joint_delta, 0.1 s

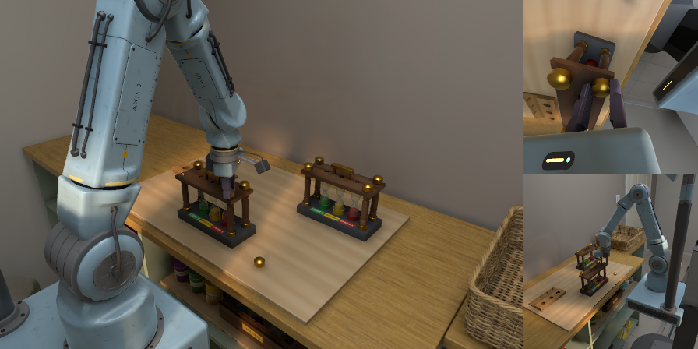R joints 1 17 14 132 -18 38 -109, 409 66 166, 0 -1 -100, -88 -48 0, 25. Torso joints 571. Base. Camera -135 -514 614, 67 59 -45, 65 -76 -1

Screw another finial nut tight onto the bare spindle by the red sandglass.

R443497441500534499740475 B500500500
